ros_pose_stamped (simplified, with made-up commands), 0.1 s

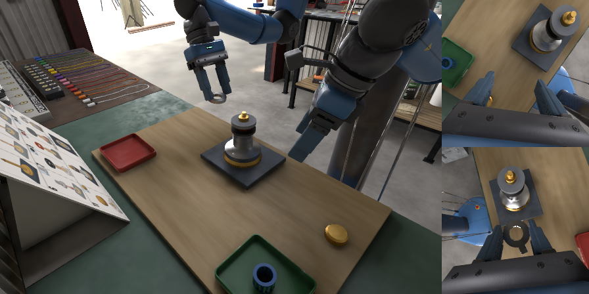R 485 -201 164, 7 48 -87, 99 -11 2, 47. L 517 71 164, 15 -32 -94, -91 -42 0, 76. Base. Camera 886 257 441, -53 -60 -60, -73 68 -3
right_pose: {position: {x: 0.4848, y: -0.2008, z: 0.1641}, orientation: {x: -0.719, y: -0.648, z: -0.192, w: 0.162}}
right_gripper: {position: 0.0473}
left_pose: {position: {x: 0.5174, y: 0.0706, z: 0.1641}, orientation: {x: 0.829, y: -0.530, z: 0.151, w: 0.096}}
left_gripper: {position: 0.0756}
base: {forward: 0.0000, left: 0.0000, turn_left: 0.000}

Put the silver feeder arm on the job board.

right_pose: {position: {x: 0.4772, y: -0.2461, z: 0.1372}, orientation: {x: -0.722, y: -0.656, z: -0.169, w: 0.142}}
right_gripper: {position: 0.0390}
left_pose: {position: {x: 0.5071, y: 0.0255, z: 0.1772}, orientation: {x: 0.810, y: -0.537, z: 0.197, w: 0.131}}
base: {forward: 0.0000, left: 0.0002, turn_left: 0.000}
